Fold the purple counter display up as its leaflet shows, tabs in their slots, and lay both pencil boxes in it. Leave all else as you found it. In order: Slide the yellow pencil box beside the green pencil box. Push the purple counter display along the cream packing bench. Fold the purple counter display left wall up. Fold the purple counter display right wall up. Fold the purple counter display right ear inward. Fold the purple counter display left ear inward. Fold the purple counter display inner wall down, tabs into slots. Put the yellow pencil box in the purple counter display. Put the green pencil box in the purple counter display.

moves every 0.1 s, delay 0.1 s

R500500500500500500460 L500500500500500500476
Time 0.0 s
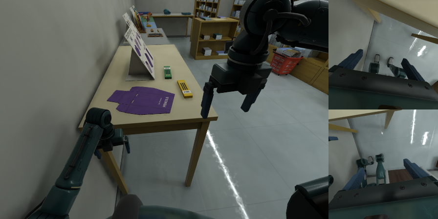C539 R542560318501600500597499522110e612517297 L447630332500600501597500523110e432604263

R498504498498502500460 L508499502501501500500
R496509495496504500460 L519498504503503501500
R493515492493506500460 L534496508505505502500
R492518489491507500460 L545494510507506502500
R491519488491508500468 L550487511507508502500
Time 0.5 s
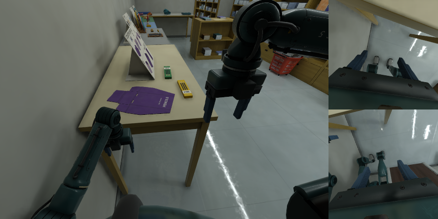C539 R540565316501600493599500516073e611518298 L457629334499600506598500518086e435604264

R491520488491508500500 L548479510506510502500
R490520488491508500500 L543469509504512502500
R490519489490508500500 L537461508502514502500e502474530
R490519489490509500500 L532455508501515502500e484461540
R490519489491509500500 L527454507499515502500e481453541
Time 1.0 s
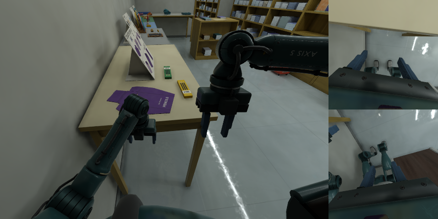C539 R536575310499597476600501501046e608521302 L480615339497599515600504497086e445597274

R490519489491508500500 L526458507497515501500e494453536
R491519488491508500500 L526462508496517500500e506456529
R491518489491508501500 L525469510494518499500e512459523
R492515491492507501500 L523475511493517499500e512458520
R494511494495504500500 L520481512492516499500e513458517
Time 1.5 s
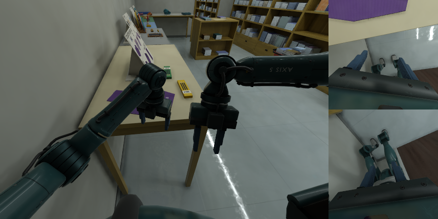C539 R531584304494592461599500486046e606525306 L493595343499600509595504468086e443574291

R497505497498502500500 L517483512493515499500e515461513
L512488508495511499500e513474507
L506494503e506488503
hold
hold
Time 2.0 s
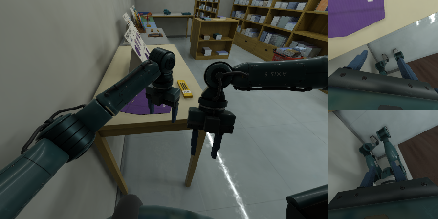C539 R530586303493591458599500483046e605527307 L500589347500600500587500451086e449558297

hold
hold
B500498502
B500495505
B499492508
B499490510
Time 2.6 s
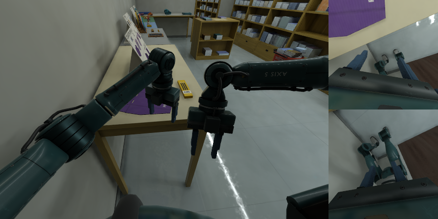C539 R530586303493591458599500484046e605527307 L500589347500600500587500451086e449558297

B499488512
B499486514
B499483516
B499481519
B499479521
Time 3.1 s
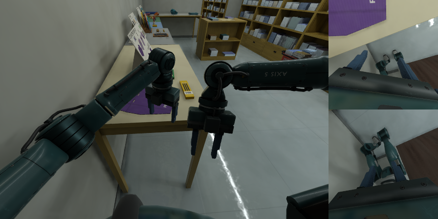C539 R530586303493591458599500484046e605527307 L500589347500600500587500451086e449558297

B498477523
B498474525
B498472527
B499471529
B498470531
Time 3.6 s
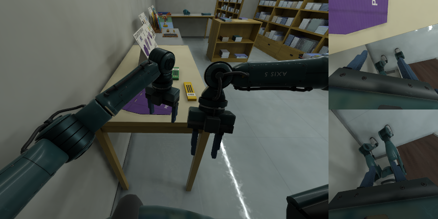C539 R530586303493591458599500484046e605527307 L500589347500600500587500451086e449558297

B498468532
B498466533
B498464535
B498463537
B498462538
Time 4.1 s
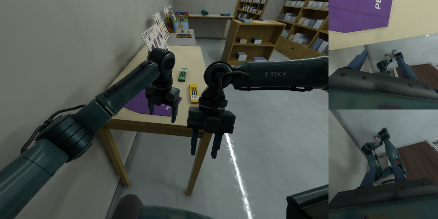C539 R530586303493591458599500484046e605527307 L500589347500600500587500451086e449558297

B499461538
B498460539
B498460540
L500500500 B498459541
B498458542
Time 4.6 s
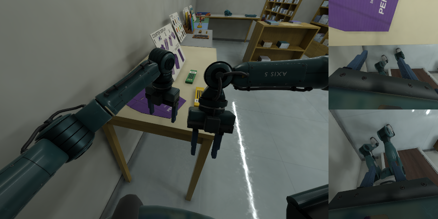C539 R530586303493591458599500484046e605527307 L500589347500600500587500451086e449558297

B498458542
B498458542
R500500500 B498457542
B498457542
B498458542
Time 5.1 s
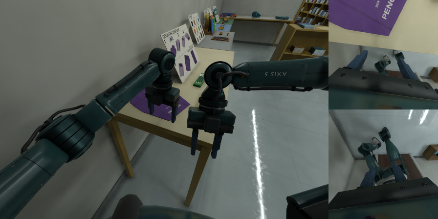C539 R530586303493591458599500484046e605527307 L500589347500600500587500451086e449558297

B498459541
B498459541
B498459540
B498460539
B498461538
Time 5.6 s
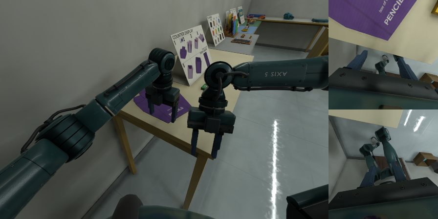C539 R530586303493591458599500484046e605527307 L500589347500600500587500451086e449558297

B498462538
B498463537
B499465535
B499467533
B498468532
